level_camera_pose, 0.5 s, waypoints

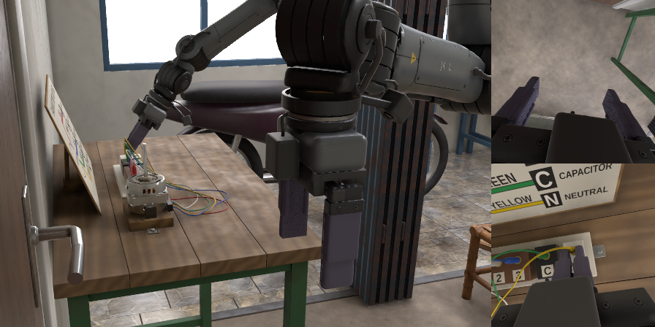R -291 421 1391, -55 82 -18, -31 0 95, 8. L 68 249 490, 0 100 0, -29 0 96, 94. Base. Camera 489, 0 32 95, 100 -1 0
R427605598445582482469500595008 L517562372500600500471500596094 B500500500

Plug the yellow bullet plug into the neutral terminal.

R427607598446582482469500595023
